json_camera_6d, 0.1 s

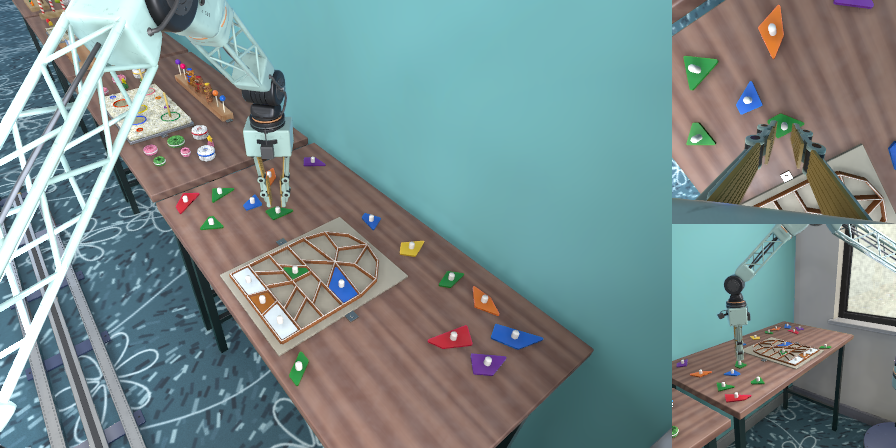R -175 -77 1303, 0 76 65, 100 1 -1, 29. Base. Camera 863, 0 -75 -66
{"arm": {"position": [-0.175, -0.077, 1.303], "rotation": [0.011, -0.652, 0.758, 1.000, 0.005, -0.010], "gripper": 0.029}, "base": [0.000, 0.000, 0.000]}

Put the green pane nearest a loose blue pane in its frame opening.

{"arm": {"position": [-0.175, -0.077, 1.302], "rotation": [0.010, -0.660, 0.751, 1.000, 0.005, -0.009], "gripper": 0.029}, "base": [0.000, 0.000, 0.000]}
